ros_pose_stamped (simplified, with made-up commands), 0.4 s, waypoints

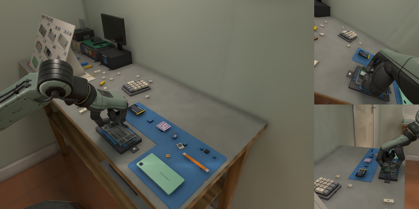R 379 -228 34, 6 14 -99, 94 -33 2, 0, tips 22 43 129, 25 69 131, 8 54 76, -14 51 68. Camera 40 -660 461, 67 48 -56, 58 -82 -2
pose: {position: {x: 0.3792, y: -0.2275, z: 0.0336}, orientation: {x: -0.812, y: -0.579, z: -0.066, w: 0.037}}
gripper: {position: 0.0000}
thumb: {thumb_x: 0.0220, thumb_y: 0.0428, thumb_z: 0.1289}
index: {index_x: 0.0248, index_y: 0.0690, index_z: 0.1305}
middle: {middle_x: 0.0080, middle_y: 0.0538, middle_z: 0.0757}
ring: {ring_x: -0.0136, ring_y: 0.0513, ring_z: 0.0677}

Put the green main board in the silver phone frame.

pose: {position: {x: 0.3748, y: -0.2246, z: 0.0254}, orientation: {x: -0.811, y: -0.576, z: -0.075, w: 0.067}}
thumb: {thumb_x: 0.0230, thumb_y: 0.0488, thumb_z: 0.1259}
index: {index_x: 0.0257, index_y: 0.0631, index_z: 0.1276}
middle: {middle_x: 0.0080, middle_y: 0.0530, middle_z: 0.0764}
ring: {ring_x: -0.0136, ring_y: 0.0505, ring_z: 0.0682}
